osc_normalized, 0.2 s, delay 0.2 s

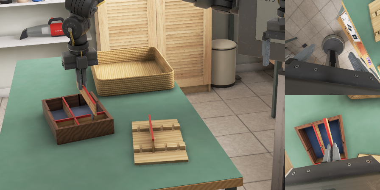R 548 -528 953, -4 -5 -100, -86 51 1, 4. L 372 106 1087, 0 0 -100, 0 -100 0, 110. Base. Camera 1557 596 1511, -71 -60 -37, -63 77 -4

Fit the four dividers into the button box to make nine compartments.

[-0.001, 0.001, -0.003, 0.000, 0.000, 0.000, 1.00, 0.000, 0.000, 0.000, 0.000, 0.000, 0.000, -1.00, 0.000, 0.000, 0.000]
